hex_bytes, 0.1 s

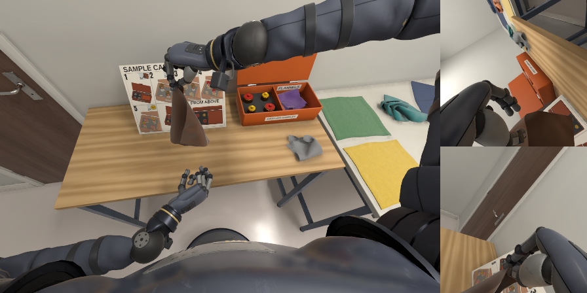R -118 295 374, -44 89 16, -84 -46 29, 0, tips 14 42 125, 24 45 124, 6 50 125, -10 43 56, -22 42 50. L -80 499 215, -10 20 97, -99 -1 -10, 27, tips 15 -26 124, 23 -68 126, 6 -69 125, -10 -40 67, -21 -39 60. Base. Head -8 58. Camera 1526, 0 85 53, 100 0 0

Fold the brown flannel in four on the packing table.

80A7F87F57FC859748FEE8008008008008008008008008008008008008008008007FE80A7FB853812811B71800800800800800800800800800800800800800800800800800800800800
